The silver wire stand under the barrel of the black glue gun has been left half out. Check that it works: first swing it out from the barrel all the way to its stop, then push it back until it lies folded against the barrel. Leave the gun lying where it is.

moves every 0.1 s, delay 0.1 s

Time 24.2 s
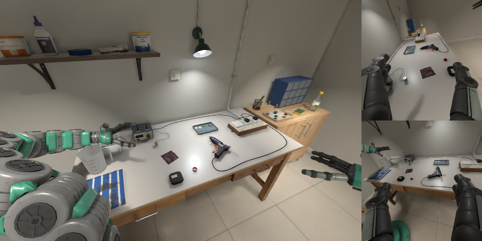C532 R623601338437528573577511562126t500425646i512574647m488574647e640544243 L434615402589521541537522410126t500575645i512426647m488426647e376566320

hold
R498502505500500499500 L505501503500500501500
R496504512499501498500 L513503507499499502500
R494507521497501496500 L523504512499498504500
R492510528496502494500 L532506517498498506500
R489513535496502493500 L539508521498497508500
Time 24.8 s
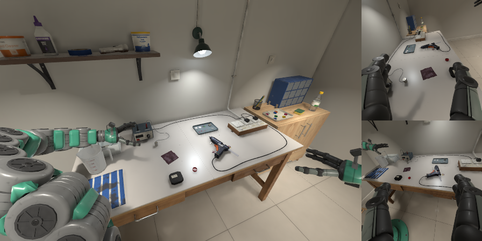C532 R621603345439533572578510561126t500425646i512574647m488574647e639543248 L441616406587525543537523410126t500575645i512426647m488426647e379565322

R488514540496503491500 L545508523497497509500
R486515543495503491500 L548508525497497509500
R486515544495503491500 L549508526498496509500
R486515544495503491500 L549508526498496509500
R487515543495503490500 L549507525498496509500
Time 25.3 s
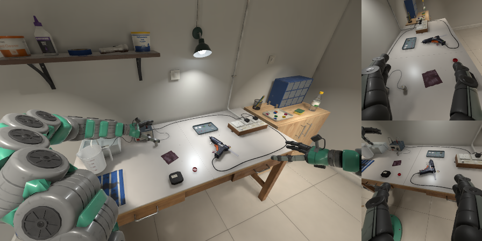C532 R614612369449549571582502558126t500425646i512574647m488574647e631540272 L468622420579542545538525411126t500575645i512426647m488426647e401557337

R486514544495503490500 L549507525498496509500
R487514544496504490500 L549508525498496509500
R487514544496504491500 L550508525497496509500
R487514544496504491500 L550508525498496509500
R486515544495503490500 L549508525498496509500
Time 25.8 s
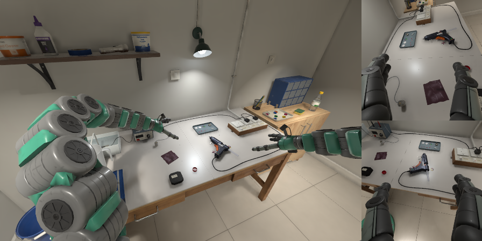C532 R608620392461563568584494554126t500425646i512574647m488574647e618539296 L494626433568556547539527412126t500575645i512426647m488426647e428551352

R486517543495503490500 L549509525498496510500
R486517544496503491500 L550510525498497510500
R487516543496503491500 L550510525498496509500
R487518543496503490500 L549510526498496508500
R488518543496504490500 L549512525498496509500
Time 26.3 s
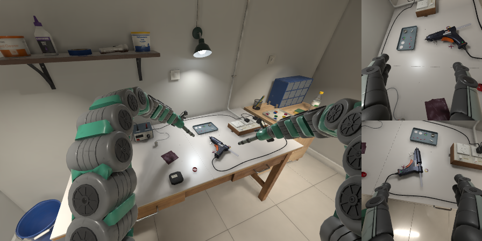C532 R602628412474573563584486552126t500425646i512574647m488574647e604541317 L517631445556568548539529413126t500575645i512426647m488426647e458548361

R488519541496504491500 L547514526498496509500
R489521540496503491500 L547515524498497508500
R489524539496503491500 L546519524498497508500
R490526539496503491500 L546521524498497508500
R491530535496502492500 L543525523498497508500e534539523
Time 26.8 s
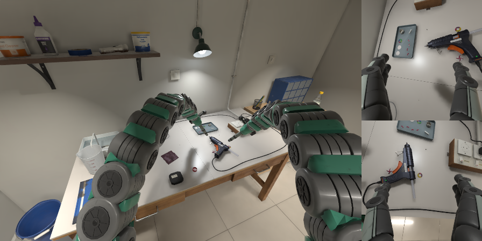C532 R596640434490582556584476549126t500425646i512574647m488574647e587551339 L541640458541578547539531413126t500575645i512426647m488426647e491557370

R492529530497502492500 L536526521499497507500e529539523
R495528524498502493500 L527526519499497506500e524538521
R497523518498502495500 L519525515499498505500e518535517
R499520512498501496500 L512521510499499504500
R500512508500501497500 L505515507500499502500
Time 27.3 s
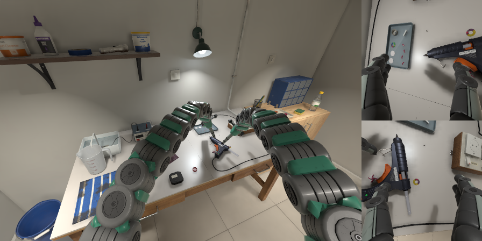C532 R593654447503586551582469548126t500425646i512574647m488574647e582571354 L557654467528585545538533414126t500575645i512426647m488426647e507580382

R501510504500501498500 L503511505500499501500
R501506502 L501507502500499501500
R500503501 L500503501
hold
hold
